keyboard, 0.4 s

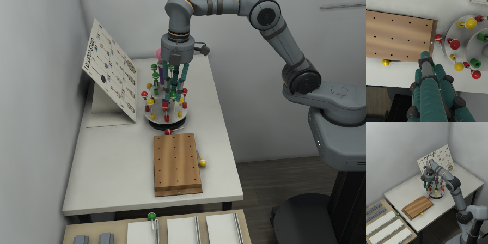R -63 695 995, -13 99 -4, -81 -9 58, 24. Base. Camera 906, -3 63 78, 100 4 0

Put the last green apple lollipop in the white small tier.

> a2 r29 w77 j1 x8
